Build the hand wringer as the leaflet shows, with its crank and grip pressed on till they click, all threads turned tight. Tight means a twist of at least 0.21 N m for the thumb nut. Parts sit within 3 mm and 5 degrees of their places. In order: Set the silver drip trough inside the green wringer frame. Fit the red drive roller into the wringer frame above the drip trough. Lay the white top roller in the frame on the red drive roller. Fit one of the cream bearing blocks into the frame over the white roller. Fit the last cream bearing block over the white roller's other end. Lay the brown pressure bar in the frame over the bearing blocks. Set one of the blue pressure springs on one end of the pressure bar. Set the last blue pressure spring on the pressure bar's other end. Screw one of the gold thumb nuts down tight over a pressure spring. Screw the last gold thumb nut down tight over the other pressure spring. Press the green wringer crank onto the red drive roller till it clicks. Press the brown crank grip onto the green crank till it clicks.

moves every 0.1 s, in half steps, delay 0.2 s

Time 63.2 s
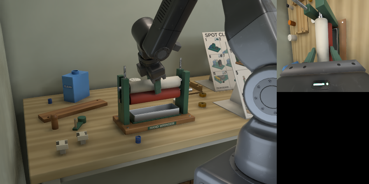C518 R513565480513584553538545419050e536438413

hold
hold
hold
hold
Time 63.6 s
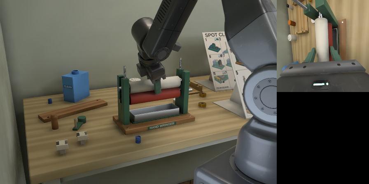C518 R513565480513584553538545419050e536438413

hold
hold
hold
hold
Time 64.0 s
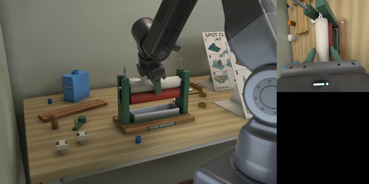C518 R513565480513584553538545419050e536438413

hold
R498476483
R492456465497500501504
R484454444494498503500
R476464429489498507500
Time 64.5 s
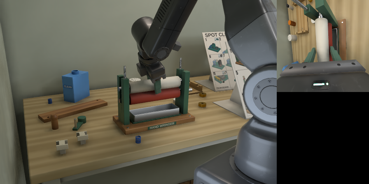C518 R512563479513584553538545419050e537437411

R467474414484500512500
R461480404480500514500
R456486401478500518500
R453490401477498517500
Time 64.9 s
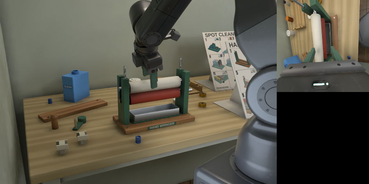C518 R508555467509587548537542417054e544432398

R441500406474498517500
R432512414473498519500
R421524429473500519500
R413536443473500519500
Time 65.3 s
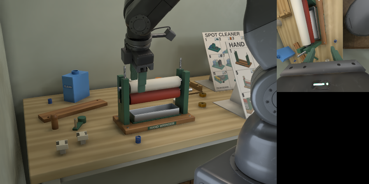C518 R496553443496595532533531411054e550430390

R407546458475498520500
R406550471476498518500
R408554479477498517500
R410556485477498517500
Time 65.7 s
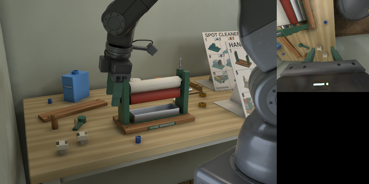C518 R478560430482598513530518406054e539433391

R412556489478500518500
R416554489481500517500
R434550490484500512500
R456544493489500507500
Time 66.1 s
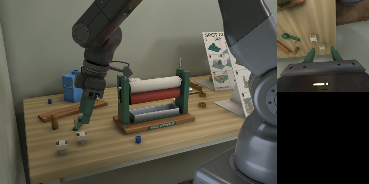C518 R458572426471596497530506405054e521441397

R478532499494500506500
R493518500
R502506501
R503500499
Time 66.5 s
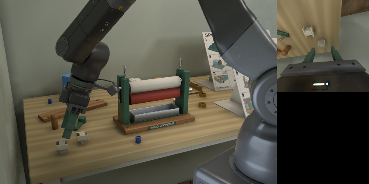C518 R447581424465593489530500405054e510448402

hold
hold
R495518501
R486536501
R487542499
